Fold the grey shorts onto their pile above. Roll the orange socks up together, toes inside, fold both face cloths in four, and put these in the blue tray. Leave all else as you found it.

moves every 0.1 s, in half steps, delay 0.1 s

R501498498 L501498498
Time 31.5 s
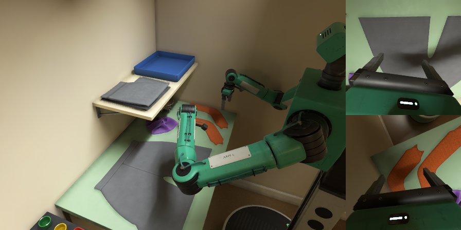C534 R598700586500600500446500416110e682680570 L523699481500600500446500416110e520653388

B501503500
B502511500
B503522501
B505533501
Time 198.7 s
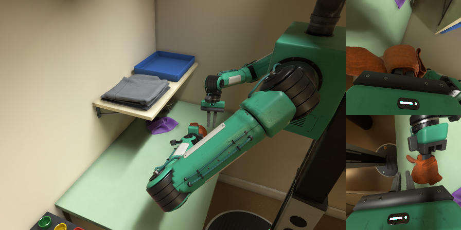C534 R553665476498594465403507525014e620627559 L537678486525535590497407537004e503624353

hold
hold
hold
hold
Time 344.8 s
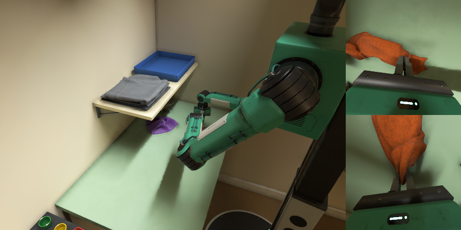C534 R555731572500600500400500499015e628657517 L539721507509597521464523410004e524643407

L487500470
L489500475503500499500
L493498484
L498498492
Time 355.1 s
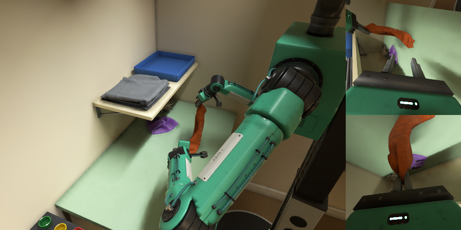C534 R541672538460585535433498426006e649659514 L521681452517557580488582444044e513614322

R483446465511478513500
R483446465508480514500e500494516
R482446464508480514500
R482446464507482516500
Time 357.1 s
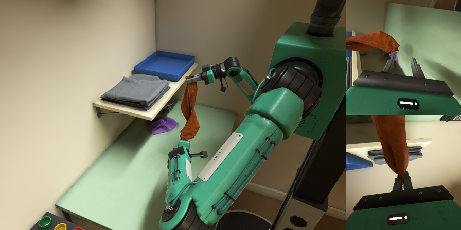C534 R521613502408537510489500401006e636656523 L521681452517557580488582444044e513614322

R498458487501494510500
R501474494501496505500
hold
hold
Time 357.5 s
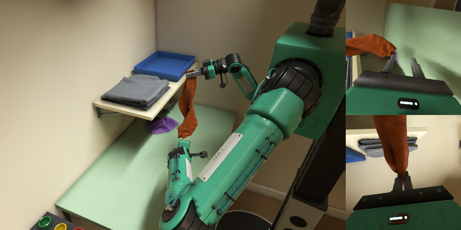C534 R520606500405531506493501400006e631655525 L521681452517557580488582444044e513614322

hold
hold
hold
R505500503 L505500503
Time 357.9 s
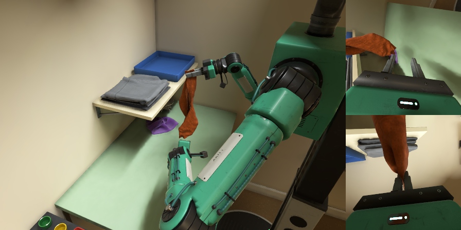C534 R520606500405531506493501400006e631655525 L521681452517557580488582444044e514614322

L507500504
hold
hold
hold
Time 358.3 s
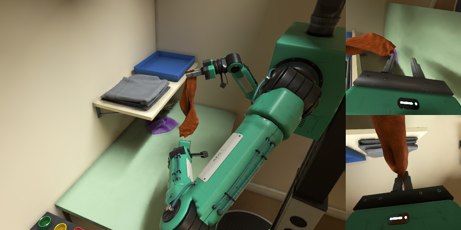C534 R520606500405531506493500400006e631655525 L521681453517557580488582444044e514614322

hold
hold
hold
hold
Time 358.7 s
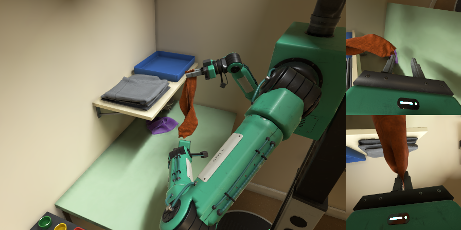C534 R520606500405531506493501400006e631655525 L521681453517557580488582444044e514614322

hold
hold
hold
hold
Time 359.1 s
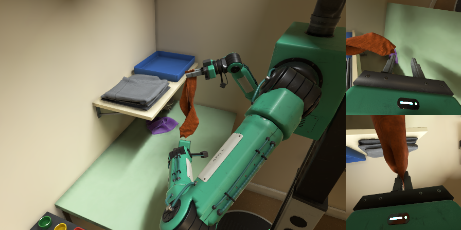C534 R520606500405531506493501400006e631655525 L521681453517557580488582444044e514614322

hold
hold
hold
R503500499498494503500
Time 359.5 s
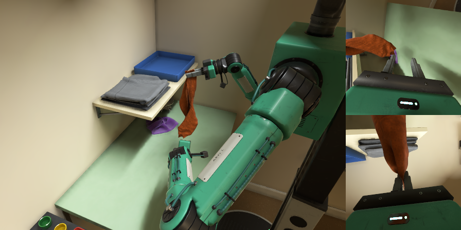C534 R520606500405531506493501400006e631655525 L521681453517557580488582444044e514614322

R503500499497488505500
R503498499495480509500
R502498497494476510500
R502498497493474512500
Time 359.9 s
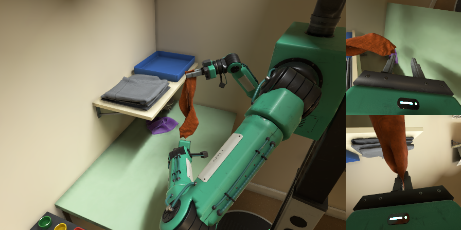C534 R520606499404527496504498400006e635653529 L521681453517557580488582444044e514614322

R501498494495472513500
R501498494496472511500
R500496496494474510500
R500496496493474512500
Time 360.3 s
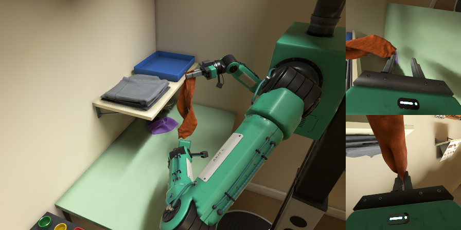C534 R519606498405519476523495403006e643648539 L521681453517557580488582444044e514614322

R503498495493472512500
R503498495494472510500
R501498494494472510500
R501498494495472513500 L503498499
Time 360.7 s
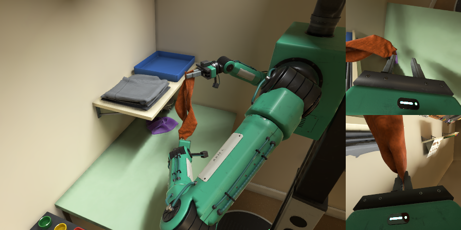C534 R519606497410509457543493410006e647638553 L521681453517557580488582444044e514614322

R501498494493474512500
R502498497495478509500e486410568
R500500500497484505500e486448536
R499498497497486505500e491502499
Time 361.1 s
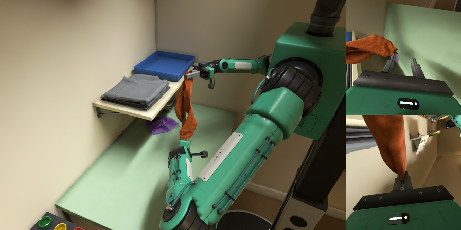C534 R519606497418501442558494419006e647620569 L521681453517557580488582444044e514614322

R502496492496482507500e494550466
R503496490494476510500e491574444
R502496492493474512500e484574440
R500498493493474512500e475560447
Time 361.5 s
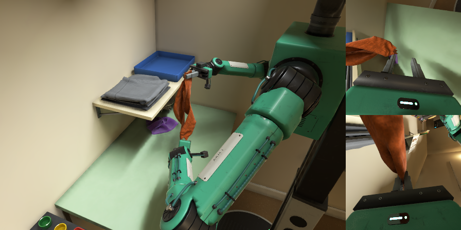C534 R518606496428495431569495428006e645626564 L521681453517557580488582444044e514614322

R500498493493474512500
R501498494495474513500
R503498495496476511500
R502496497496482507500
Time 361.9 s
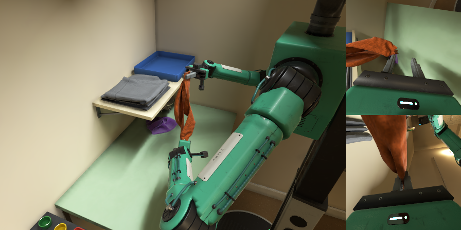C534 R518606495443485419582499442006e640636554 L521681453517557580488582444044e514614322

R501496498498490503500
R503498499
hold
hold
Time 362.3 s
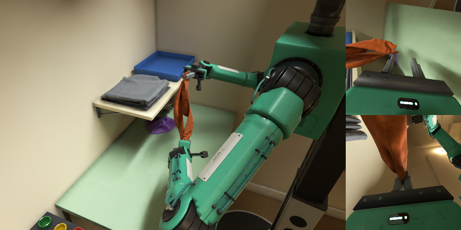C534 R518606495448483416585500448006e636638552 L521681453517557580488582444044e514614322

hold
R503498499
hold
R502498497
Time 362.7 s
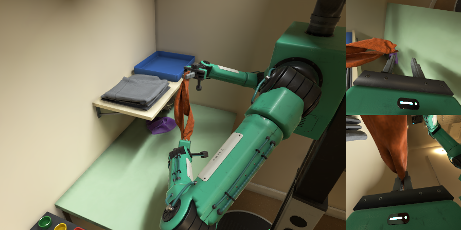C534 R518606494448483416585500447006e636638552 L521681453517557580488582444044e514614322

hold
hold
hold
hold
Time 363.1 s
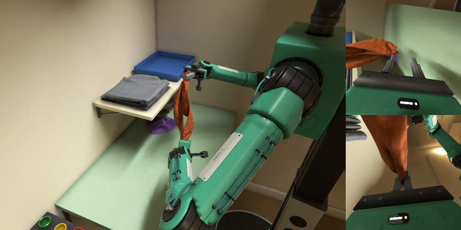C534 R518606494448483416585500447006e636638552 L521681453517557580488582444044e514614322

hold
hold
hold
hold
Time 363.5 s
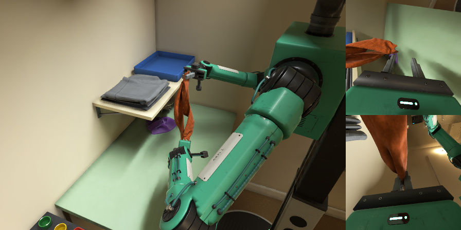C534 R518606494448483416585500447006e636638552 L521681453517557580488582444044e514614322

L502498501501502503500
L500498500500504507500
L500500500501508514500
L497500501501512522500
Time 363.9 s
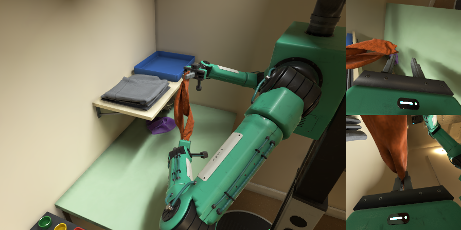C534 R518606494448483416585500447006e636638552 L521681453516558580484582445044e514614322

L496502502505514528500
L494502503505518535500
L494502503504522541500
L491500504505526547500
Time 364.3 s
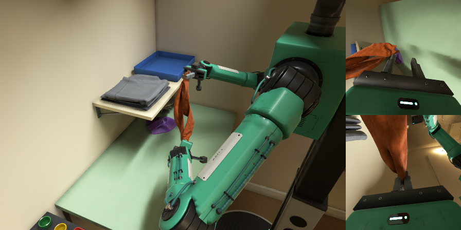C534 R518606494448483416585500447006e636638552 L519682453513558580460577450044e513614323

L491500504507530552500
L488500505506534559500
L487498506506538566500
L486496508506540570500
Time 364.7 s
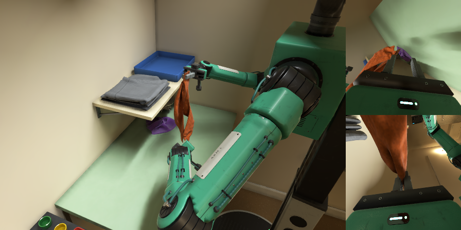C534 R518606494448483416585500447006e636638552 L516682454508559580423554467044e512614324

L486496508505544575500
L487494511507548580500
L487492511507550585500
L489490512506552589500
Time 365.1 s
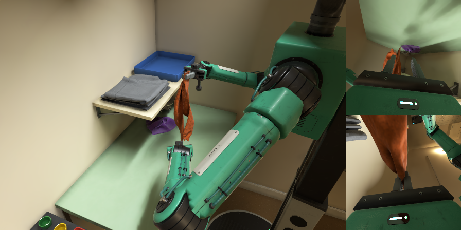C534 R518606494448483416585500447006e636638552 L513681456501557582400502500044e510613326

L489486512506554594500
L492486514506556598500
L494484515504560601500
L498484515505560604500
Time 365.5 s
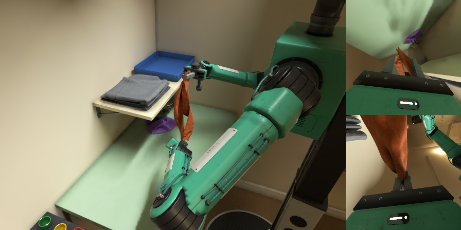C534 R518606494448483416585500447006e636638552 L511679459496553585430438536044e508612327

L498482515505562607500
L504482514504562609500
L506482513505564611500
L512482511506564614500e482488515
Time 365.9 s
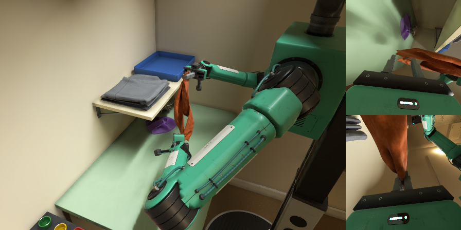C534 R518606494448483416585500447006e636638552 L510675462496547588514413547044e505610330

L513484510508564615500
L516486509508564615500
L518488508507564617500
L519490507507564617500
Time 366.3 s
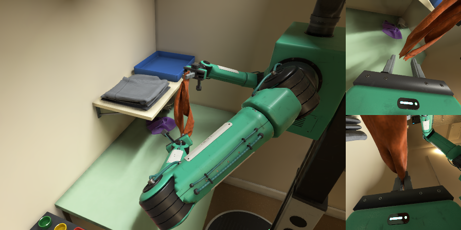C534 R518606494448483416585500447006e636638552 L513672465502541591590460517044e502608332

L520494505508564615500
L520498502509564613500
L521498500512562611500
L520500498512562608500e492494509
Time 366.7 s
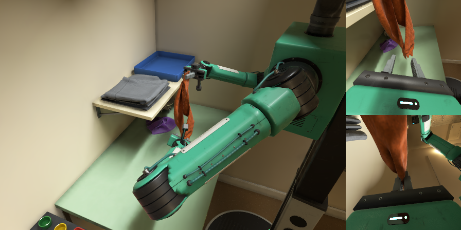C534 R518606494448483416585500447006e636638552 L516672465510541591586542472044e498604335

L518504492512560608500e485484514
L515504495514558605500
L516508493512558599500
L513506494511556597500
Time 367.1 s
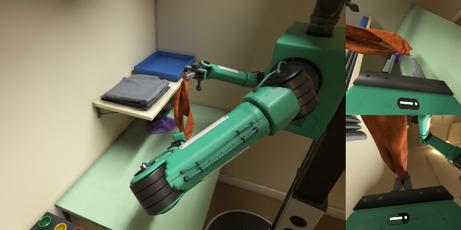C534 R518606494448483416585500447006e636638552 L519673464517542589514588455044e496602337

L511508493513554593500
L510510490514552589500
L508508491512550583500
L505510491511548578500
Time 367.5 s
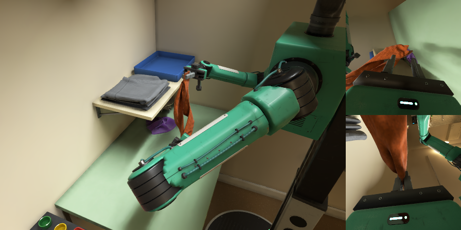C534 R518606494448483416585500447006e636638552 L521675462521547586440575473044e495600338

L502508492511546573500
L501508491512542567500
L501508491511540562500
L500508493509536553500
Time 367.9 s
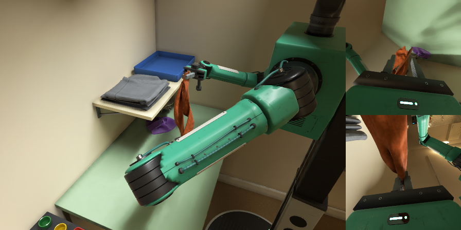C534 R518606494448483416585500447006e636638552 L521677461522551583406534504044e493598339

L500504496509532549500
L500504496507528543500
L500502496507524536500
L500502496504520530500
